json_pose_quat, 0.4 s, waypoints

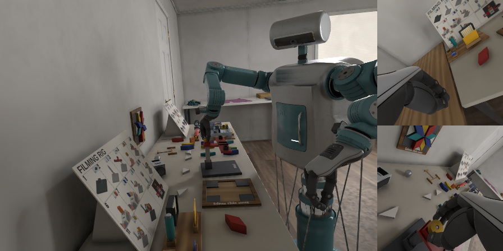R 462 -172 166, 3 0 -100, 1 -100 0, 24, tips 16 26 124, 25 65 126, 6 67 125. L 407 482 154, 0 0 -100, -100 -1 0, 0, tips 14 -44 124, 24 -51 125, 6 -53 125. Base. Camera 797 906 454, -22 -96 -19, -97 24 -8
{"right": {"position": [0.462, -0.172, 0.166], "rotation": [0.000, 1.000, 0.004, 0.013], "gripper": 0.024, "thumb": [0.016, 0.026, 0.124], "index": [0.025, 0.065, 0.126], "middle": [0.006, 0.067, 0.125]}, "left": {"position": [0.407, 0.482, 0.154], "rotation": [0.002, -0.709, 0.705, 0.001], "gripper": 0.000, "thumb": [0.014, -0.044, 0.124], "index": [0.024, -0.051, 0.125], "middle": [0.006, -0.053, 0.125]}, "base": [0.000, 0.000, 0.000]}

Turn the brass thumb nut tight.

{"right": {"position": [0.462, -0.172, 0.167], "rotation": [0.000, 0.995, 0.095, 0.011], "gripper": 0.030, "thumb": [0.015, 0.023, 0.124], "index": [0.025, 0.069, 0.126], "middle": [0.007, 0.070, 0.125]}, "left": {"thumb": [0.015, -0.046, 0.123], "index": [0.024, -0.048, 0.125], "middle": [0.006, -0.051, 0.125]}, "base": [0.000, -0.001, 0.000]}
